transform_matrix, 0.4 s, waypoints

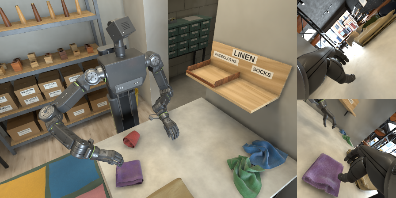R 492 -268 126, 15 27 -95, 47 83 31, 39, tips 12 13 104, 17 65 105, 3 66 105, -10 66 102, -23 68 92. L 477 84 85, 46 -3 -89, -89 5 -46, 39, tips 13 -13 104, 18 -65 105, 4 -65 106, -11 -66 102, -23 -67 92. Base. Camera 1081 -342 907, -73 36 -58, 49 87 -8
right matrix: -0.872 0.467 0.150 0.492 0.490 0.830 0.267 -0.268 0.000 0.306 -0.952 0.126; gripper: 0.039; thumb: 0.012 0.013 0.104; index: 0.017 0.065 0.105; middle: 0.003 0.066 0.105; ring: -0.010 0.066 0.102; little: -0.023 0.068 0.092
left matrix: -0.060 -0.885 0.462 0.477 -0.998 0.054 -0.026 0.084 -0.002 -0.462 -0.887 0.085; gripper: 0.039; thumb: 0.013 -0.013 0.104; index: 0.018 -0.065 0.105; middle: 0.004 -0.065 0.106; ring: -0.011 -0.066 0.102; little: -0.023 -0.067 0.092
base: 0.000 0.000 0.000

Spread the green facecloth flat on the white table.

right matrix: -0.778 0.598 0.194 0.522 0.629 0.739 0.242 -0.182 0.001 0.310 -0.951 0.168; gripper: 0.042; thumb: 0.012 0.011 0.104; index: 0.017 0.068 0.105; middle: 0.003 0.068 0.105; ring: -0.010 0.069 0.102; little: -0.023 0.070 0.092
left matrix: -0.078 -0.886 0.458 0.535 -0.997 0.071 -0.031 0.101 -0.005 -0.459 -0.889 0.132; gripper: 0.038; thumb: 0.013 -0.014 0.104; middle: 0.004 -0.065 0.105; ring: -0.011 -0.065 0.102
